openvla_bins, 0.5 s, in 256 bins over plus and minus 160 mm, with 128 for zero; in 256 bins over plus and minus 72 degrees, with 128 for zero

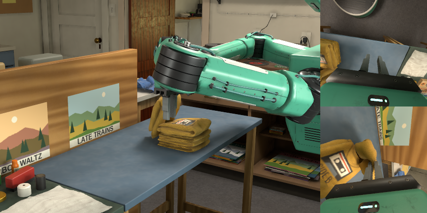R 40 -43 1712, -59 59 55, -59 -78 20, 7. L 29 26 1382, -2 97 25, -57 19 -80, 24. Base. Camera 579, 1 -97 -25

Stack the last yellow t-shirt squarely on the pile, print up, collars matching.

139 135 123 129 127 130 16 128 128 128 128 128 128 55 128 128 128
